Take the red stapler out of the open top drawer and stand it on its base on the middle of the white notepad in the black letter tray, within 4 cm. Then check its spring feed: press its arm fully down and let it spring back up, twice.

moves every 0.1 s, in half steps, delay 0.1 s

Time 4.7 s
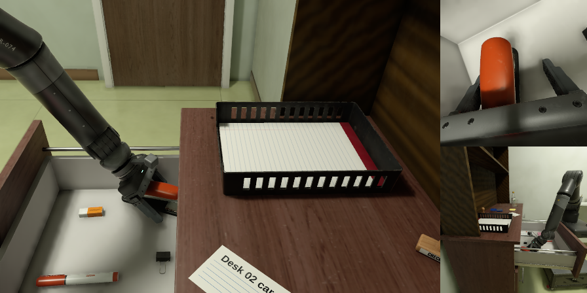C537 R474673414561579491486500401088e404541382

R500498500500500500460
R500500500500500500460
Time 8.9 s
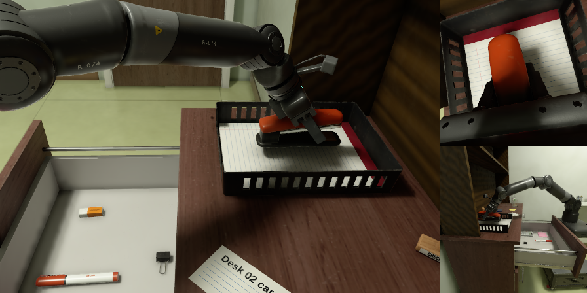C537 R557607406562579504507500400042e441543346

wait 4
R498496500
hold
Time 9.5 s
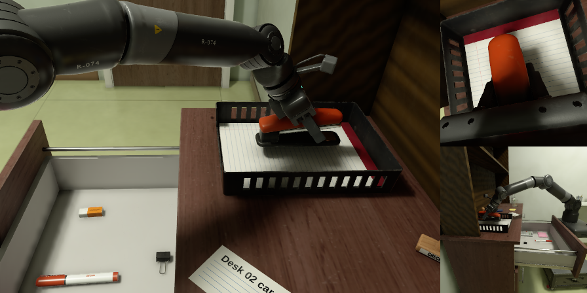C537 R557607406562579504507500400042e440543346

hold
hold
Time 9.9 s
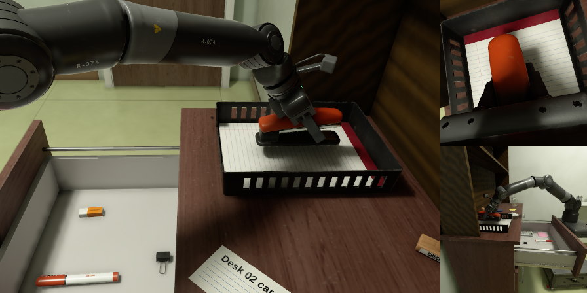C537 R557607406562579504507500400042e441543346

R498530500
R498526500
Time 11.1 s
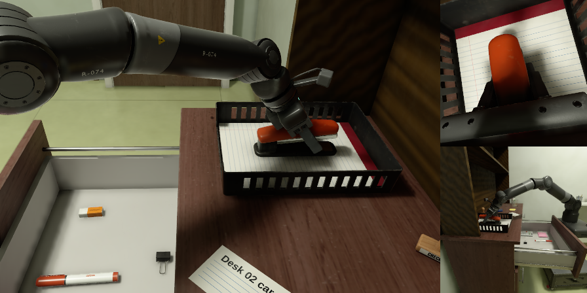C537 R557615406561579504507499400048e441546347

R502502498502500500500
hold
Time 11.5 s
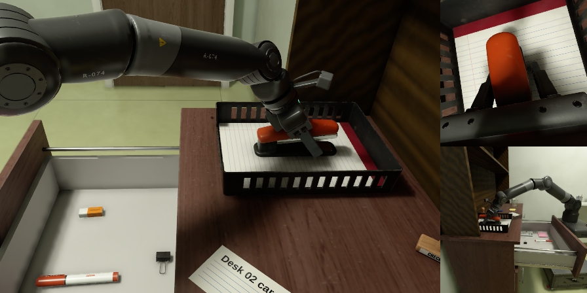C537 R557615406561579504507500400057e442546347

R502480500
R502458500501500496500
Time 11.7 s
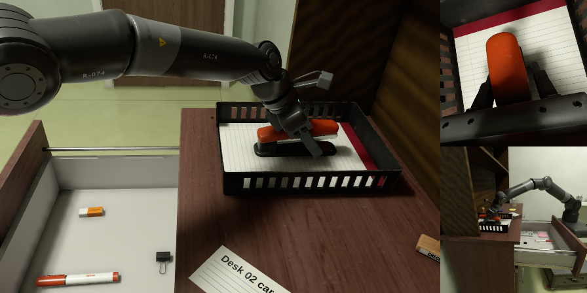C537 R557614406561579504507500400057e441545346

R500438500500500492500
R500430500501500485500
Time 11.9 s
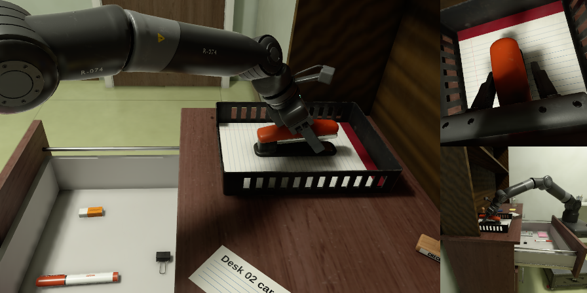C537 R557609406563578504507500400057e440542346

R500434500502500479500
R500450502503500475500
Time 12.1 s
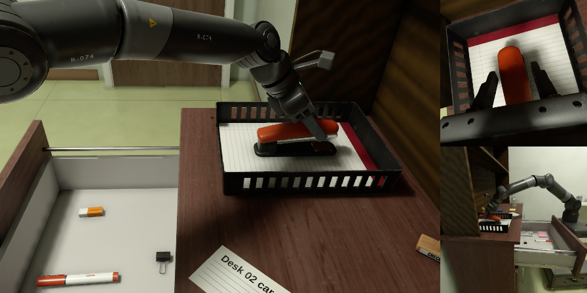C537 R557601406568574505507500400057e436538346

R502466502502500473500
R500478500501500475500
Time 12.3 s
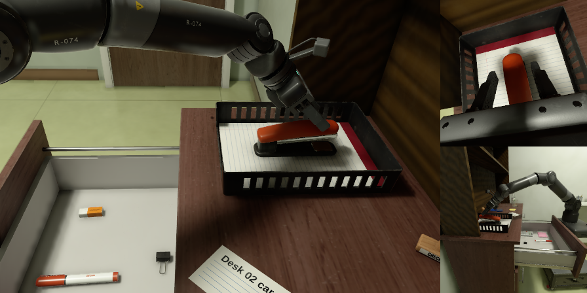C537 R557596406574567505507500400057e432534348

R500486500500500482500
R498494500502500489500
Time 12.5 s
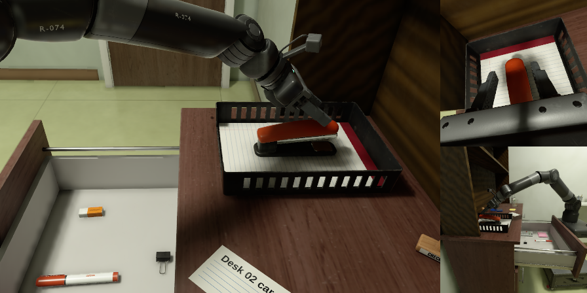C537 R557594406580560506507500400057e429532350

hold
hold
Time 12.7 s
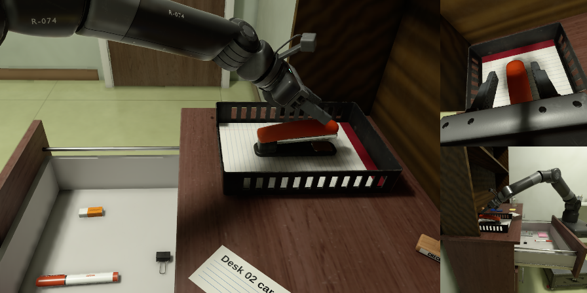C537 R557594406582557506507501400057e428531351

hold
hold
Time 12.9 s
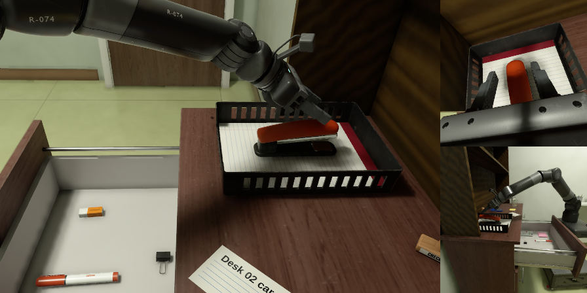C537 R557594406582557506507500400057e428531351

hold
hold
R502502500
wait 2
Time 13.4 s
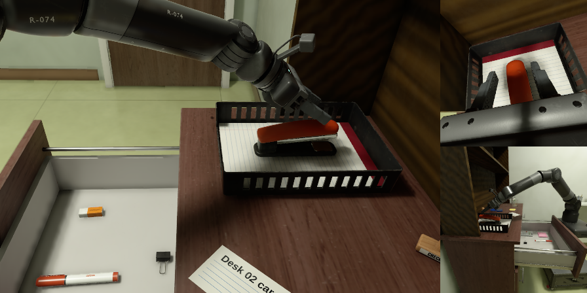C537 R557594406582557506507500400057e428532351

R500498500
hold
R500498500500500500460
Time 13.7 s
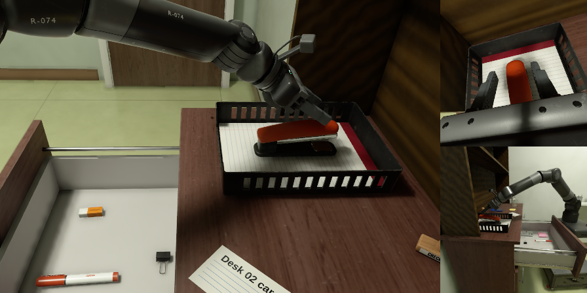C537 R557594406582557506507500400057e428532351

R500500500500500500460
R500500500500500500460
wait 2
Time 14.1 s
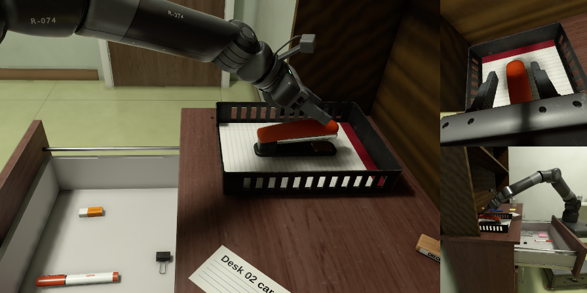C537 R557594406582557506507500400054e428532351

R500498500500500500460
R500498500500500500460
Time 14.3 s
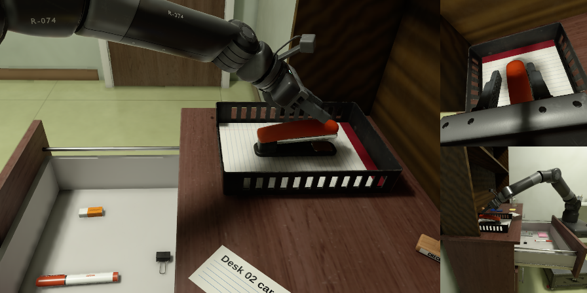C537 R557594406582557506507500400036e428532351

hold
hold
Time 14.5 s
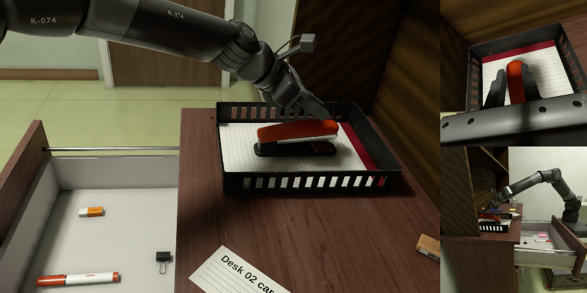C537 R557594406582557506507500400018e428532351

hold
hold
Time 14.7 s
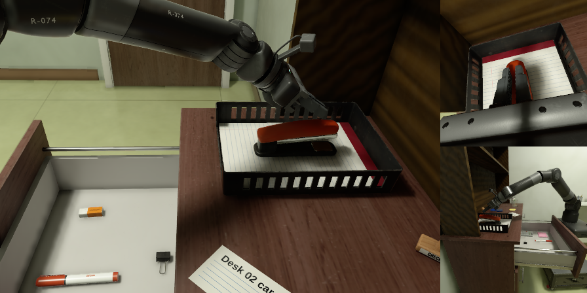C537 R557594406582557506507500400000e428532351

hold
R500502500
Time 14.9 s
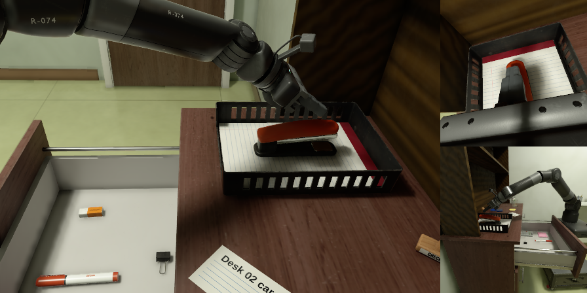C537 R557594406582557506507500400000e428532351

R504510499
R508518500
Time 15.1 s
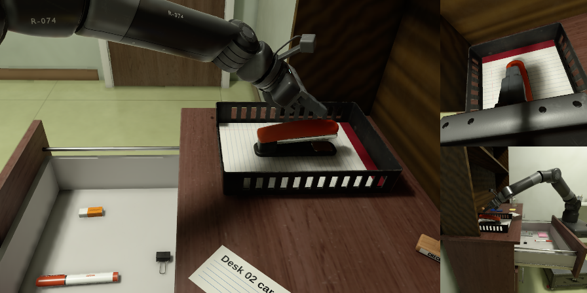C537 R557594406582557506507500400000e428532351

R508528500
R502536502
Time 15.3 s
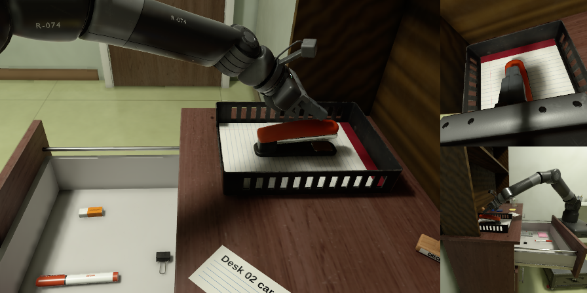C537 R559598406582557506507500400000e430534352

R498542500
R498550500
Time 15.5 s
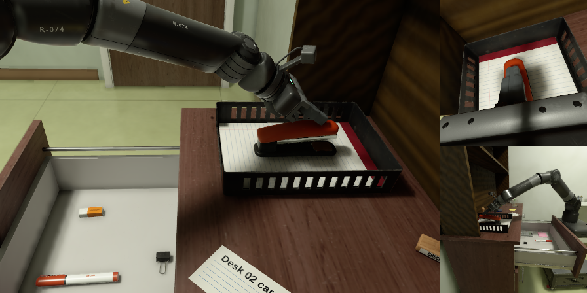C537 R559600406582556506507501400000e429535353

R498556500
R498556498
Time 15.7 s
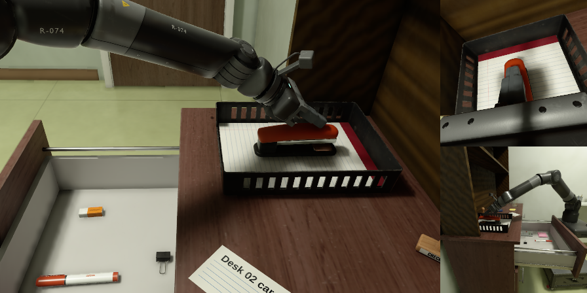C537 R559602406583555506507501400000e429536355

R496550501
hold
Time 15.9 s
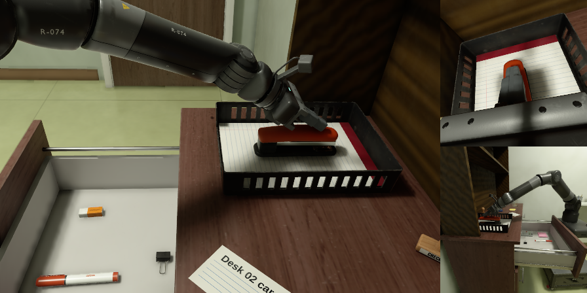C537 R559603406584554506507501400000e429536356

hold
hold
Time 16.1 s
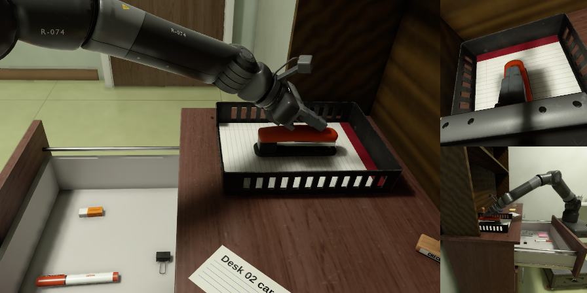C537 R559603406584554506507501400000e429536356

R494554499
R494562499
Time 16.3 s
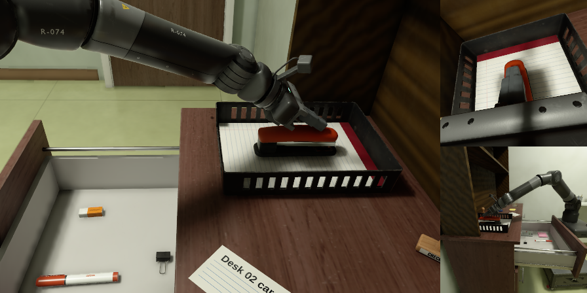C537 R560603406584554506507501400000e429536356

R491562504
R489560506496500511500
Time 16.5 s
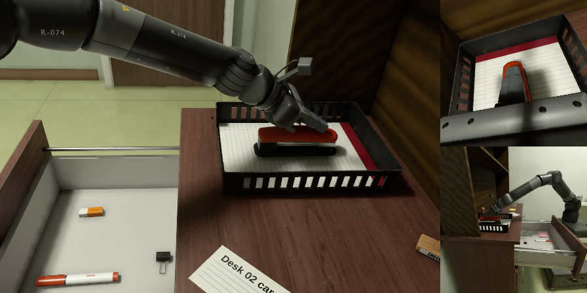C537 R560603406585553506507501400000e428536357

hold
hold
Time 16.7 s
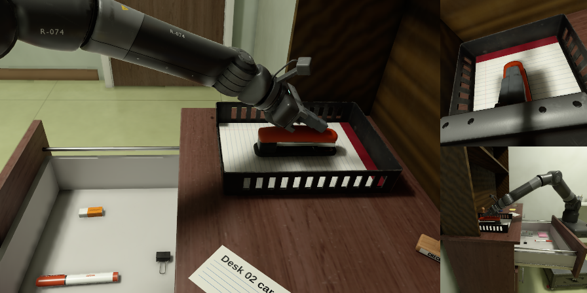C537 R560603406585552506507501400000e428537358

R492548500
R491532498
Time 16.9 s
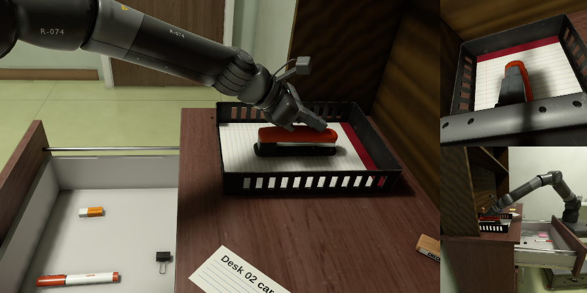C537 R559603406585553506507501400000e428537357

R493504497
R494484501
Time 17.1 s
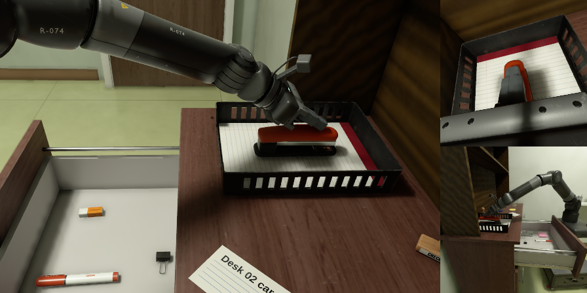C537 R559601406584554506507500400000e428535356

R496480499
R498482498
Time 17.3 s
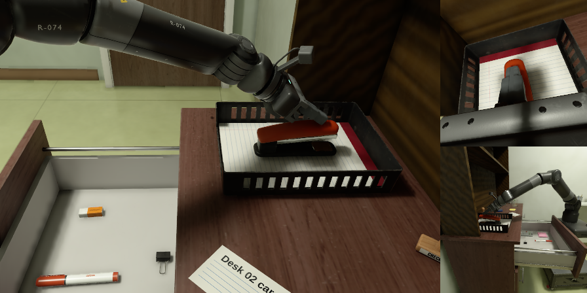C537 R559598406583556505507500400000e429534353

R500480498
hold
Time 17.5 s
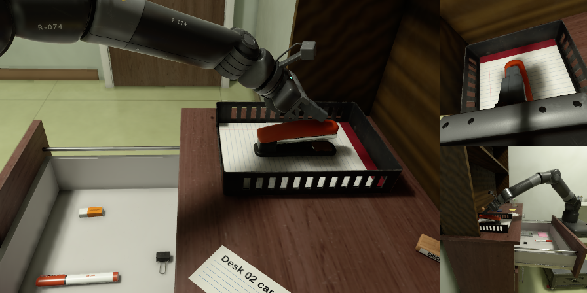C537 R559596406582557505506500400000e429534352

hold
hold
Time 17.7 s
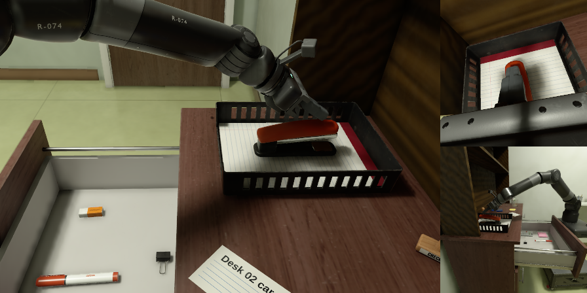C537 R559596406582557505507500400000e430534352

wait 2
R500516500
R500532500
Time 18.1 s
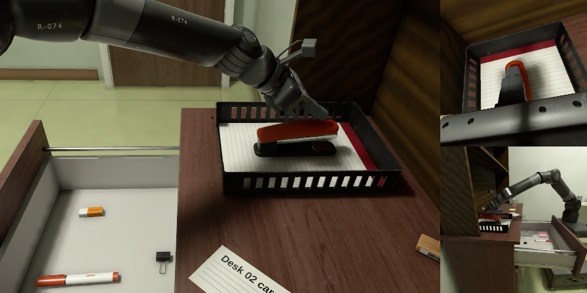C537 R559596406582557505507500400000e430534352

R500546500
R498556498
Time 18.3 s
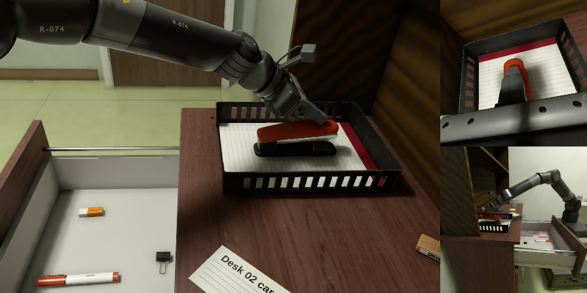C537 R559599406582557506507500400000e429535353

R498566500
R498568498
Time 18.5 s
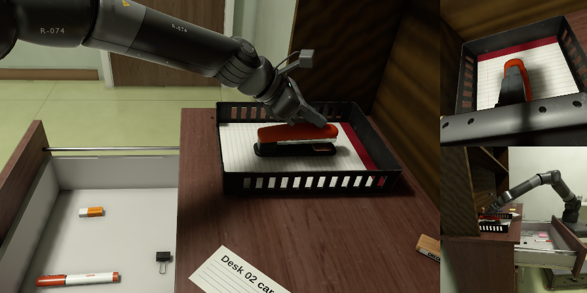C537 R559602406583555506507500400000e429536355

R496562499
hold
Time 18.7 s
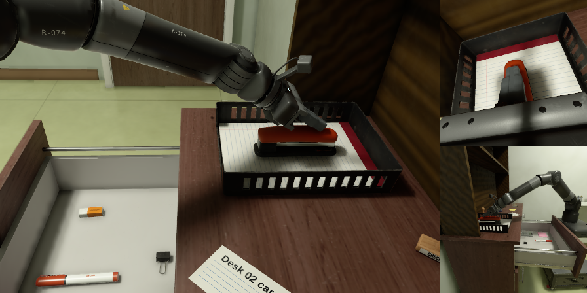C537 R560603406584554506507501400000e429536357

hold
hold
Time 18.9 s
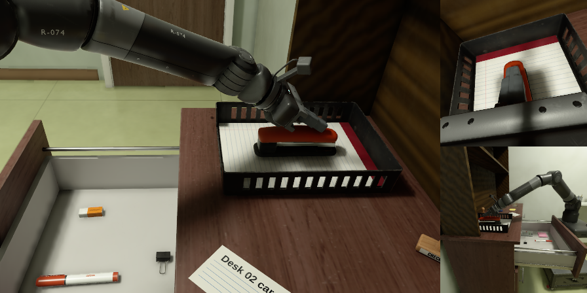C537 R560603406585553506507501400000e428537357

R490542502497500513540
R490524502497500513540
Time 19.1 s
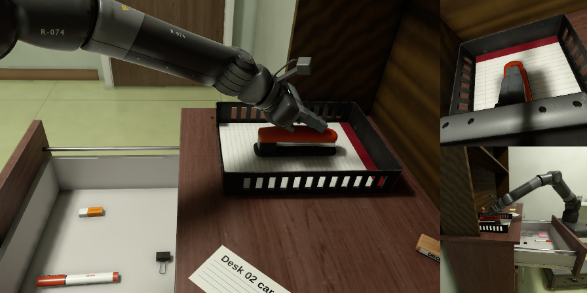C537 R560603406585553506506501400000e428536357

R492496502498500511540
R492474502498500511540
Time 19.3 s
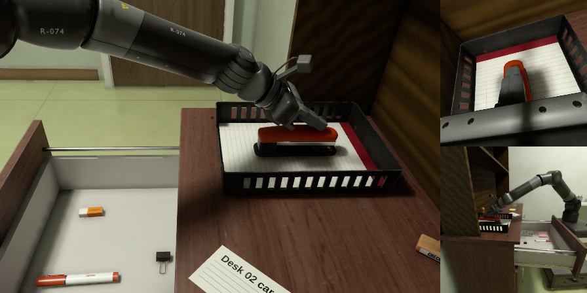C537 R559601406584554506507500400000e428535355

R493454497500500508540
R491436498499500504540
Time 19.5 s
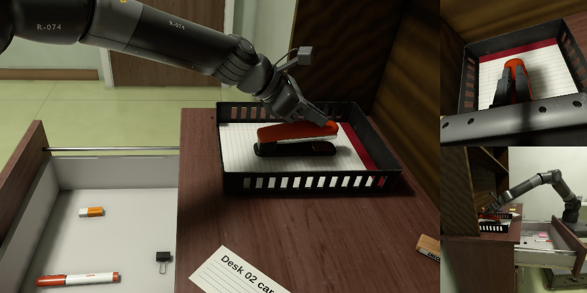C537 R558598406582556505506500400018e429533352

R477428497500500502540
R463434498500500502540
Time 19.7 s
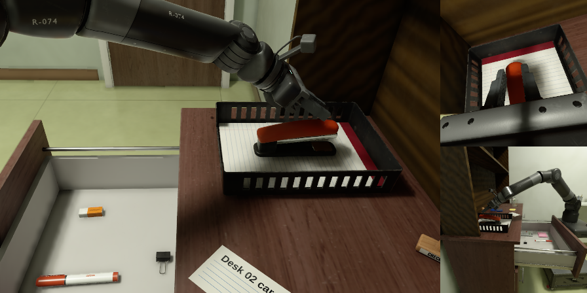C537 R557590406582557505506500400036e427529350

R452438496500500500540
R444442498500500500540
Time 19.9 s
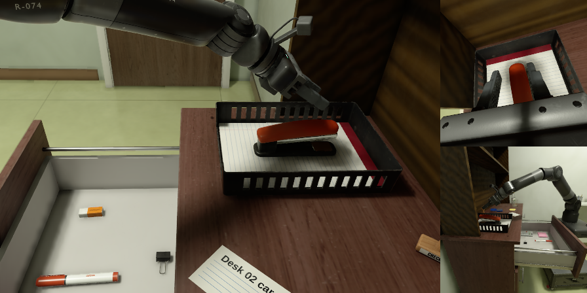C537 R552583406582557505506500400054e422524348

R442446496500500500540
R444452498500500500540
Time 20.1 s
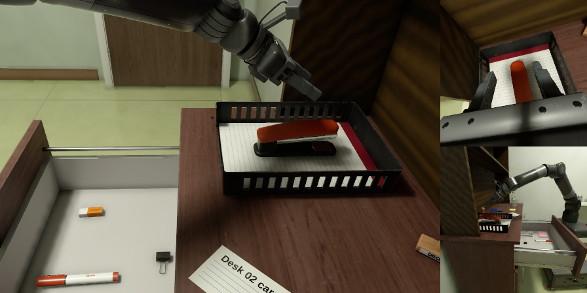C537 R546577405582557506507500400072e417519345

R456462497500500500534
R471474496
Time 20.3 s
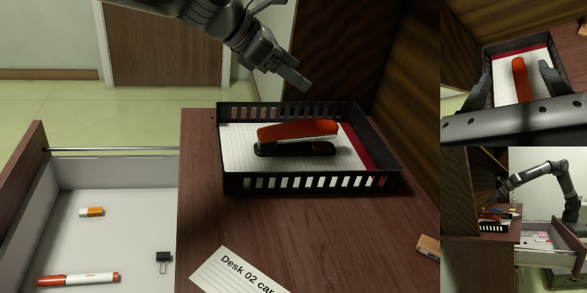C537 R540572405582557506507500400090e413515344

R485488499
R494496501
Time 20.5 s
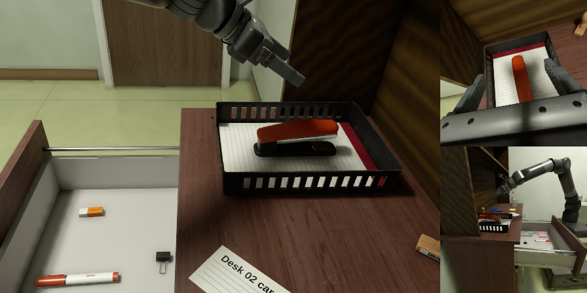C537 R538570405582557506507500400108e411514343

hold
hold
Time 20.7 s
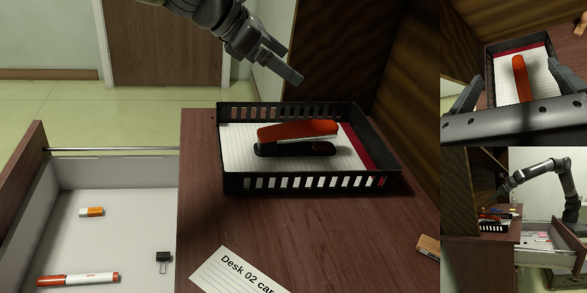C537 R537570405582557506507500400110e411514343

hold
hold
